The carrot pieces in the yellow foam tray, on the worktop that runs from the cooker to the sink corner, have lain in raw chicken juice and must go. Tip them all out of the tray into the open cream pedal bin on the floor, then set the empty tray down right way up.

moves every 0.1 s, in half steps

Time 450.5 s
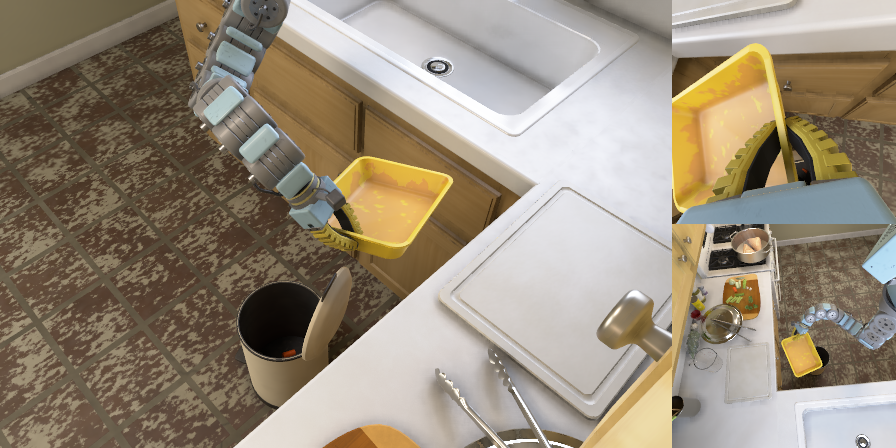C552 R506717412561578483459512410001e441686473

R562420462502504474500
R562422460503506476500
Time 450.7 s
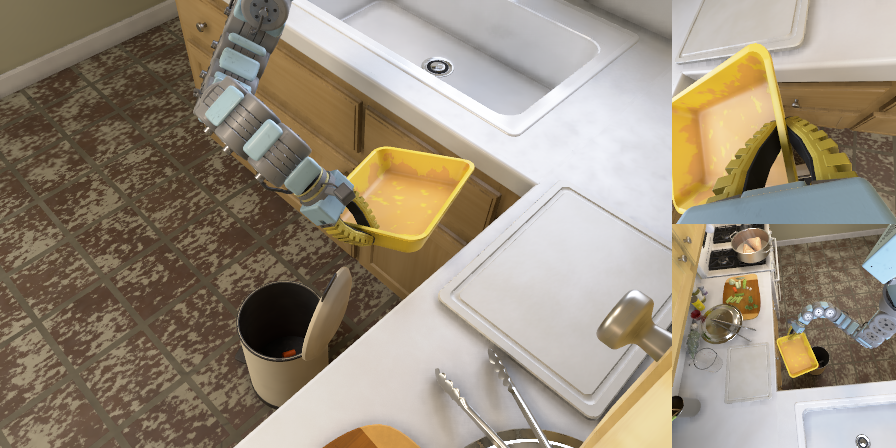C552 R513708408567572482459517410001e444685467

R566430452504508478500
R570442447506510481500
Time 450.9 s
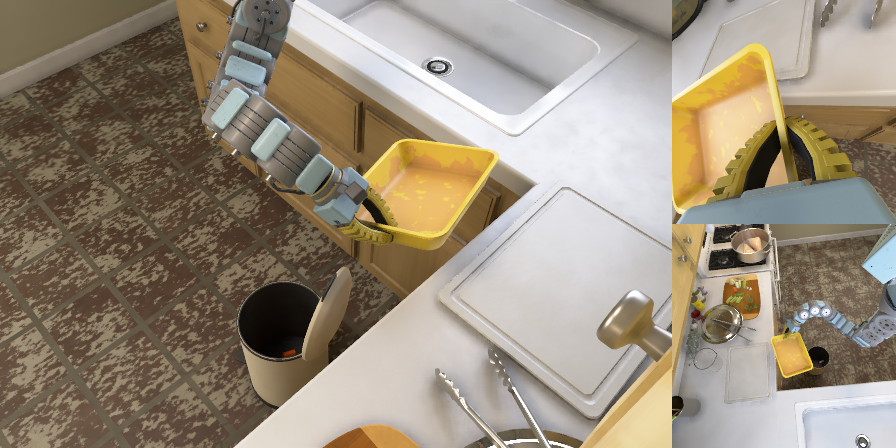C552 R520701402573566482458522412001e449684461

R572454438508510487500
R574466432510512493500
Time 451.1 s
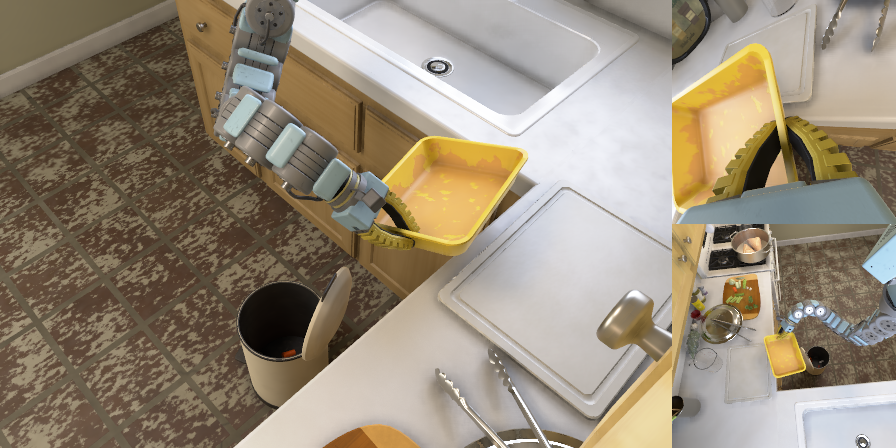C552 R526697397574564482456526414001e455682453

R579480431512514499500
R579490431514514503500
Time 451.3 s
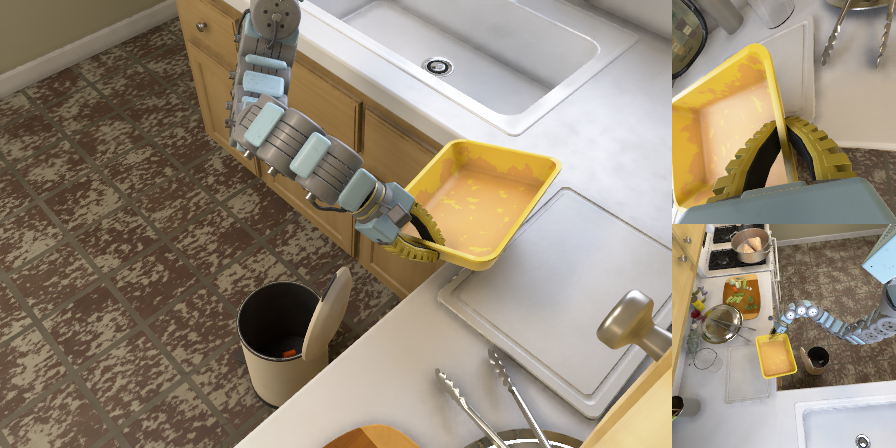C552 R537694388574565482452532418001e463680445

R580498430515516507500
R582504432515518511500
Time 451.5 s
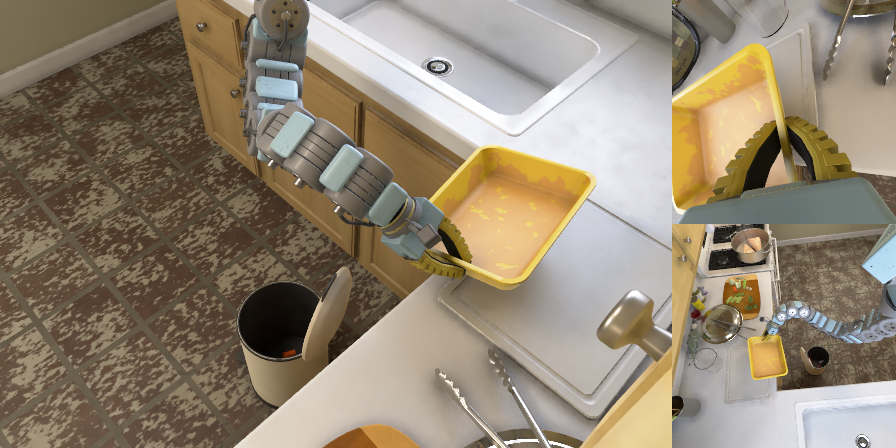C552 R547694380571568483447536423001e472676437

R582512436517518515500
R579520438517518517500
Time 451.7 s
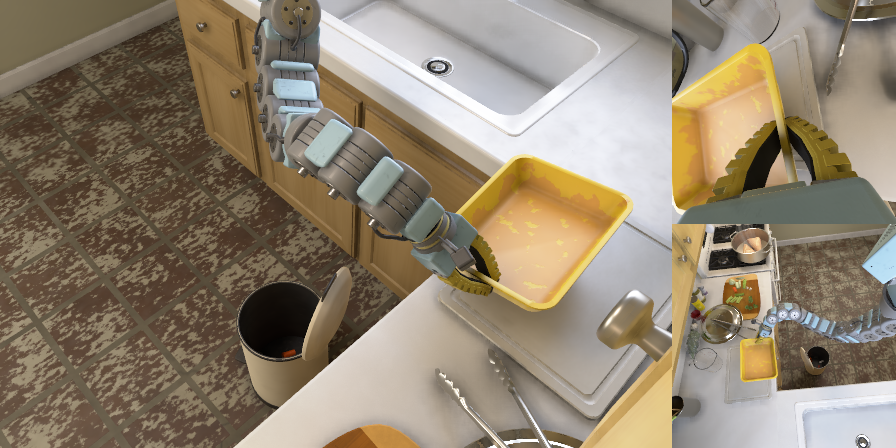C552 R556696373566573484440539430001e482671430

R571530448515516519500
R557540463511516516500
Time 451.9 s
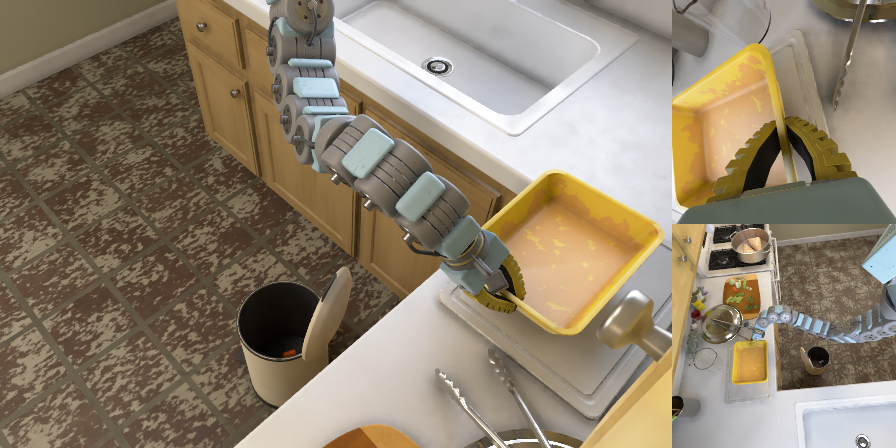C552 R562698369562577485436539434001e493667424

R531546478505512511500
R510546493500506507500
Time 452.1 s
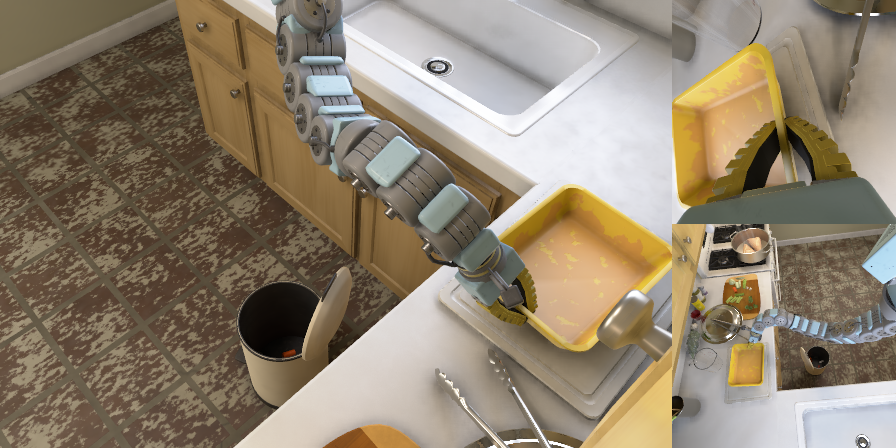C552 R567704366558580485431538438001e499665423

R496542498497504507500
R494530499
